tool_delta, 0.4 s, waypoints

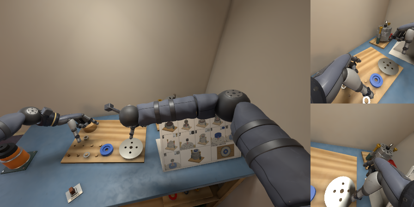R -89 466 417, -16 98 8, 37 -2 93, 69, tips 16 -12 123, 16 101 125, 6 44 74, -10 40 66, -21 39 60. L -330 475 405, 55 81 -21, -35 0 -94, 72, tips 15 12 123, 15 -105 124, 6 -44 74, -10 -40 66, -22 -39 60. Base. Camera 618, 0 60 80, 100 0 0

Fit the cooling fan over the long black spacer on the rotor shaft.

R531480505501500493501t500500500i500504498m500500501r500501500l500500500 L498502499500500500501t500500501i500499500m500500499r500500500l500500500 B500500467
